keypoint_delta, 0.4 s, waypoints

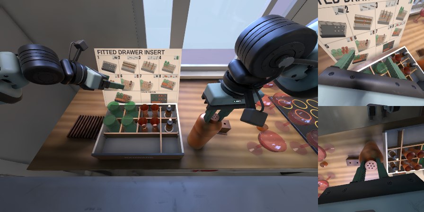R 170 283 176, 0 100 0, -100 0 -7, 30. L -192 288 355, 44 70 57, 80 -1 -60, 90. Base. Head 0 52. Camera 494, 0 79 62, 100 0 0

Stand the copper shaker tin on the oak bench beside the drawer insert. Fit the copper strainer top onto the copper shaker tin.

R501502501470500499530500501 L500500501500500498501500499 B500500500
